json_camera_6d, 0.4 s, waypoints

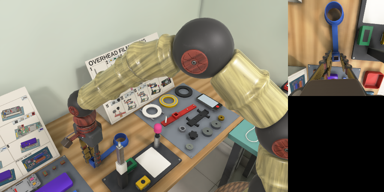R -186 234 897, 0 77 64, 76 42 -50, 27. Base. Camera 795, 0 -77 -64
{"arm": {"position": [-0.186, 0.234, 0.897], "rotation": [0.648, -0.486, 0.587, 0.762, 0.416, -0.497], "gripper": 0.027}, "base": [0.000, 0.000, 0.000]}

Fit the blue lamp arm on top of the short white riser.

{"arm": {"position": [-0.140, 0.137, 0.773], "rotation": [0.702, -0.451, 0.551, 0.712, 0.450, -0.539], "gripper": 0.018}, "base": [0.000, 0.000, 0.000]}
